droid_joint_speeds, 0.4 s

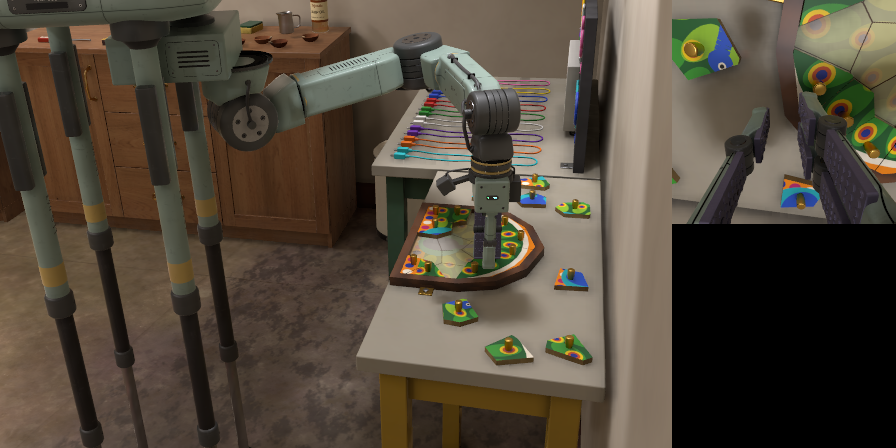R joints -24 99 87 106 -99 -90 -78, 648 -242 71, 0 0 -100, 8 100 0, 24. Torso joints 611. Base. Camera 447 -1404 707, -4 90 -44, 100 2 -5

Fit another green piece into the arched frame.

[0.76, -0.02, 0.12, -1.00, 0.04, -0.04, 0.07, 0.80, 0.000, 0.000, 0.000, 0.000]
